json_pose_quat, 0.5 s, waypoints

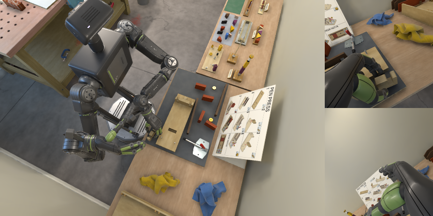R 375 -320 423, 47 88 -9, 88 -47 5, 96, tips 15 -12 123, 21 106 124, 4 106 125, -13 107 122, -28 104 102. L 377 -221 64, -4 -38 -93, -99 12 0, 35, tips 15 -22 124, 24 -72 125, 6 -72 125, -10 -40 66, -21 -39 60. Base. Camera 552 -430 1030, -17 36 -92, 92 38 -2
{"right": {"position": [0.375, -0.320, 0.423], "rotation": [0.332, -0.624, -0.393, -0.588], "gripper": 0.096, "thumb": [0.015, -0.012, 0.123], "index": [0.021, 0.106, 0.124], "middle": [0.004, 0.106, 0.125], "ring": [-0.013, 0.107, 0.122], "little": [-0.028, 0.104, 0.102]}, "left": {"position": [0.377, -0.221, 0.064], "rotation": [0.143, 0.650, -0.735, 0.129], "gripper": 0.035, "thumb": [0.015, -0.022, 0.124], "index": [0.024, -0.072, 0.125], "middle": [0.006, -0.072, 0.125], "ring": [-0.010, -0.040, 0.066], "little": [-0.021, -0.039, 0.060]}, "base": [0.000, 0.000, 0.000]}

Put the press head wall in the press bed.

{"right": {"rotation": [0.331, -0.624, -0.393, -0.588]}, "left": {"position": [0.377, -0.221, 0.065], "gripper": 0.027, "thumb": [0.015, -0.026, 0.124], "index": [0.024, -0.068, 0.125], "middle": [0.007, -0.068, 0.125]}}
